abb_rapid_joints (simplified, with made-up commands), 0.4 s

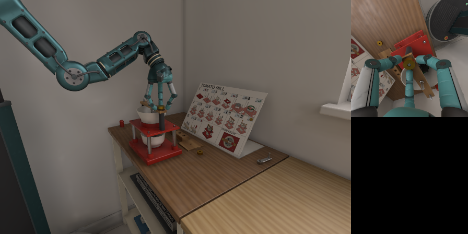R joints -45 26 94 -32 -95 -133, 447 289 234, -1 0 -100, -98 20 1, 37, tips 0 -28 152, 23 13 152, -22 13 152. Torso joints 800. Base. Camera 662 -374 420, -22 92 -32, 97 23 -1
MoveAbsJ [-45.4,26.2,94.1,-32.5,-95.1,-133.3], v10, fine, tool0;
g_MoveTo 37.1;
Set_thumb [0.0,-28.3,151.7];
Set_index [22.9,13.2,151.8];
Set_middle [-22.4,12.9,152.1];
Set_torso [800.1];
Set_base [0.0,0.0,0.0];

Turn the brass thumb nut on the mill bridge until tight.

MoveAbsJ [-40.2,21.8,101.4,-9.3,-84.1,-167.5], v300, fine, tool0;
g_MoveTo 19.0;
Set_thumb [0.0,-18.1,151.1];
Set_index [13.5,7.8,150.7];
Set_middle [-12.5,7.4,150.1];
